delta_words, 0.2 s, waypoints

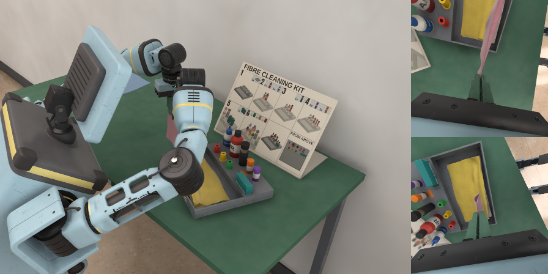R -8 742 1087, 0 100 0, -92 0 -39, 2. L -77 742 1257, 0 100 0, -92 0 -40, 2. Base. Camera 920, 3 56 83, 100 -6 0

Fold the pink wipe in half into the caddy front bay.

R left 1 tipaway 0 open 2 L left 1 tipaway 0 open 1 B506478491
